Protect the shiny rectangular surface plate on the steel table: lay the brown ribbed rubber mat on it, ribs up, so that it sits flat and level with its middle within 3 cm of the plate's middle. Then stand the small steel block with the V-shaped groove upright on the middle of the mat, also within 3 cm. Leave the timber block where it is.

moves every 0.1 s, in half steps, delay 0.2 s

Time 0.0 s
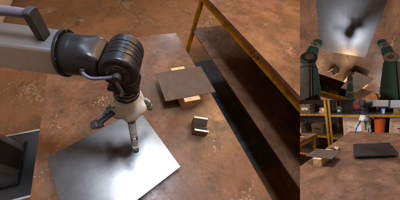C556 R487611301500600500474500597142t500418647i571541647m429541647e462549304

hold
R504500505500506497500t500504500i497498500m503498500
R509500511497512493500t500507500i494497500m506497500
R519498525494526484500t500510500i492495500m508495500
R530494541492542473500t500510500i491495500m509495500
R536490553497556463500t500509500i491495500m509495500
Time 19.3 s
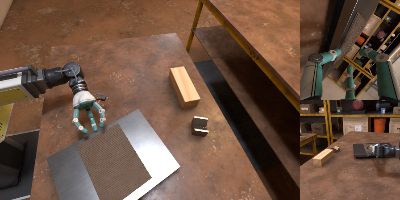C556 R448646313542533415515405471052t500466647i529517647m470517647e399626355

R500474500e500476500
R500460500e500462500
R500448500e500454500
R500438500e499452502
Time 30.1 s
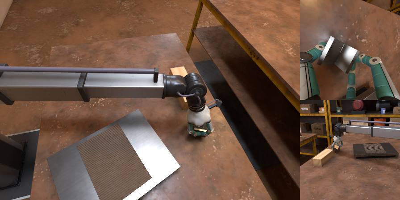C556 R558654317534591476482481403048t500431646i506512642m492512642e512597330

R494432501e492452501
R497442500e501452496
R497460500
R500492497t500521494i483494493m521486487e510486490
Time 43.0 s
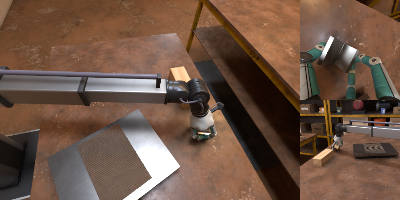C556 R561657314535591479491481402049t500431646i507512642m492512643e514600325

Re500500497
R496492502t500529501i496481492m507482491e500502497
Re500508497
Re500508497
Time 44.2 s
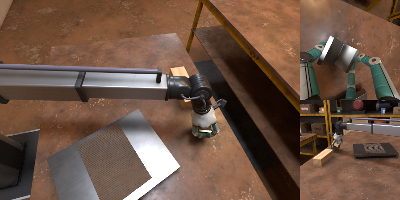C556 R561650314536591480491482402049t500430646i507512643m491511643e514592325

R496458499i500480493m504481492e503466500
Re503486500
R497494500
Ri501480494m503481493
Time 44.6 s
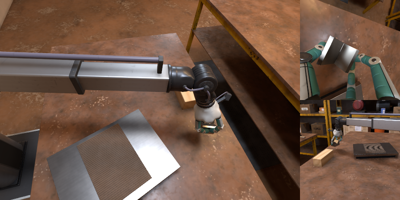C556 R561641314536591480491483402049t500430645i507511643m491511643e514584324

hold
hold
R483496493503502500500
R466496483e472506488
R437496465503504500500e444506472
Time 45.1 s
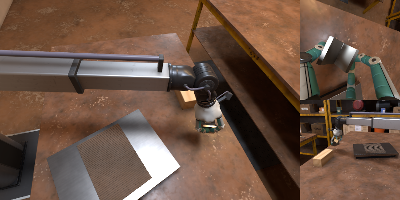C556 R561641314536591481491483402049t500430645i507511643m491510643e514585324

R416498453503506500500e423508463
R400498444502508501500e408508457
R393498444502508501500e402508455
R390498447503508500500t500528501i502481495m502481493e398506457
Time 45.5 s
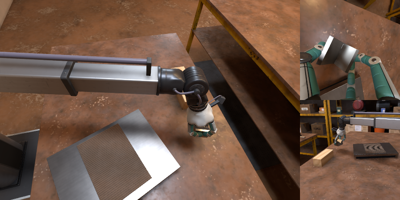C556 R549641306535591479487483402049t500429645i508511643m491510643e499585317

R391498450503508500500e397506459
R390498451503508500500e397506462
R389498456503508500500e397506466
R386498456503508500500e394506467
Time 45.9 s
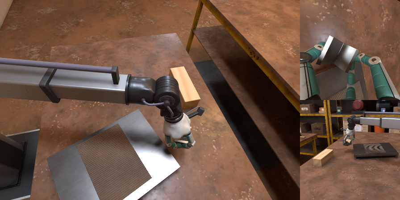C556 R527641295534591477482482403049t500429645i508510643m491510643e479585309

R386498461503508500500e393506471
R385498462502508501500e394506474
R385498465502508501500e394506477
R384498467503508500500e393506478
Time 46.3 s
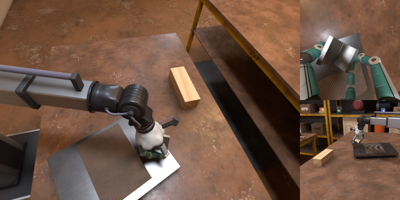C556 R505641287533591476477483404049t500429645i508510643m491510643e457585303

R383500471503508500500e391508481
R385498475503508500500e394508487
R395498479503508500500e403506488
R419498487503506500500e427506492
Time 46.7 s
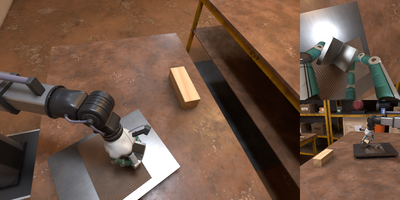C556 R482641280531591474472482406049t500429645i508510643m491510643e436585300

R447500492e452508495
R475500497e480508498
Re494508498
Re502508501
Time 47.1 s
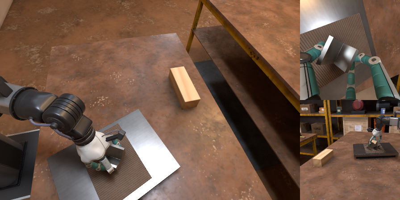C556 R468641277530591473469482407049t500429645i508510643m491510643e424585299

R499500502503502500500e503508500
Re500508500
hold
hold
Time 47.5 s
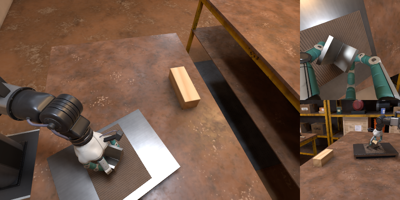C556 R468641277530591472468482407049t500429645i508510643m491510643e425585299

R497502500e495512504
R497512500e495522504
R497522500e495532504
R497522500e495532504
R497512500e498520499
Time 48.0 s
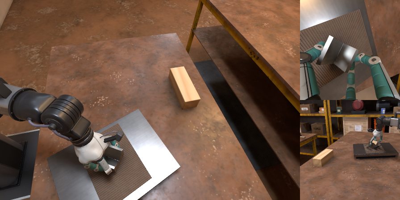C556 R467643277530591472468482407049t500429645i508510643m491510643e425587299

Re498510499
Re500506500
Re500506500
Re500508500
Re500508500
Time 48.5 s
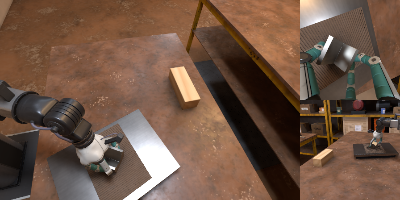C556 R467645277530591472468482407049t500429645i508510643m491510643e425589299

Re500508500
Rt500528502i501483495m503484494e500508500
R499506502500498500500t500513502i499494498m503495498e500508500
Rt500499500i501500500m500499500
Rm499500500
Rt500499500i501499500
Rt500499500i502499500m498499500
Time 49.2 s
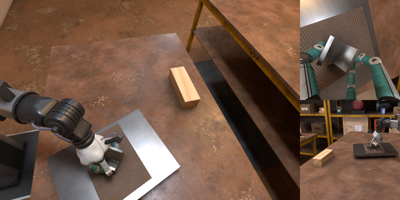C556 R467646277530591473469482407052t500427645i508512643m491512643e424589299

Rt500499500m497499500
Rt500496499i508501500m492501500
Rt500498501i518506502m482506502
Ri529511502m472511502
R500500500t500499502i536514501m471513502
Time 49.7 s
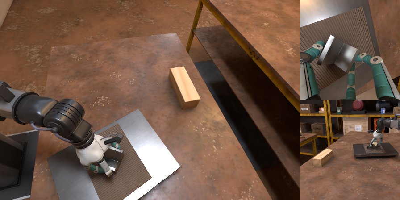C556 R467646277530591473469482407064t500424645i515515644m483513644e424590299

Rt500495501i525511501m477511501
Rt500496502i518509501m481510501
Rt500496501i513508501m484509501
R500500500t500497499i512507500m486508500
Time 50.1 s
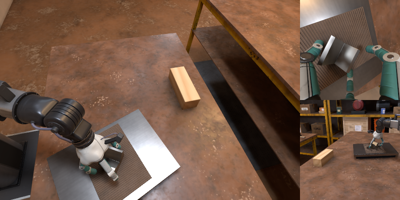C556 R467646277530591473469482407112t500419647i549528646m452527646e424590299

Rt500498499i511506500m489507500
Ri510506500m490506500
Ri510506500m490506500
R500492500t500501501i507504500m493504500e500492500
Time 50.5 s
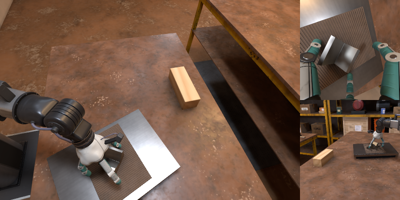C556 R467646277530591473469482407138t500417646i564537647m436537647e424590299

R500480500i504502500e500480500
R500464500t500501500e500464500
R500450500e496456502
R500438500e492452504
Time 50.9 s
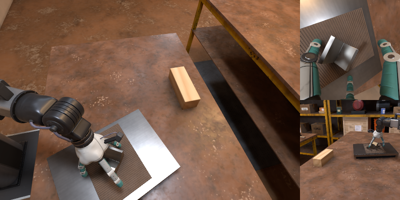C556 R467642277530591473469482407142t500418647i571541647m429541647e424586299

R500438500e495452504
R500440500e496452502
R500442500e499452502
R500442500e499452502
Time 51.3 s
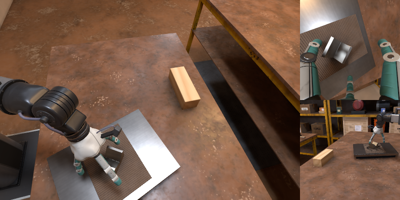C556 R467632277531591472469482407142t500418646i571541647m429541647e424576299

R500442500e500452500
R500442500e500452500
R500442500e500452500
R500446500e501452498
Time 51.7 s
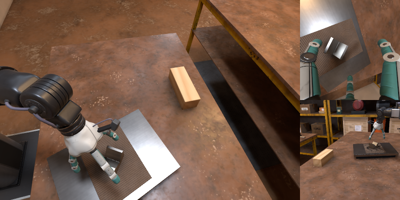C556 R467622277531591472469482407142t500418646i571541647m429541647e424566299

R500458500e505454496
R500474500e505472496
hold
hold
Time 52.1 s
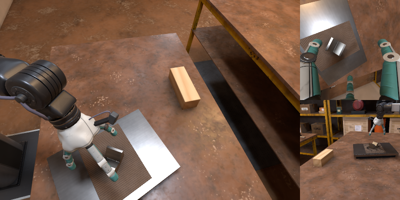C556 R467614277530591473469482407142t500418646i571541647m429541647e424557299

hold
hold
hold
hold
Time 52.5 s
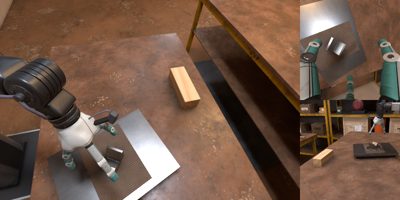C556 R467614277530591473469482407142t500418646i571541647m429541647e424557299

hold
hold
hold
hold
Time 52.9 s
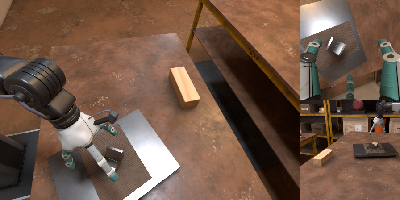C556 R467614277530591473469482407142t500418646i571541647m429541647e424557299

hold
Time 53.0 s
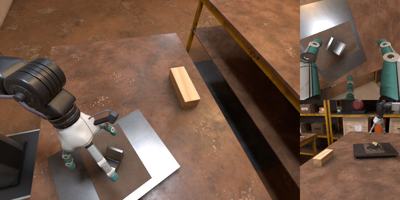C556 R467614277530591473469482407142t500418646i571541647m429541647e424557299

hold
hold
hold
hold
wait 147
done
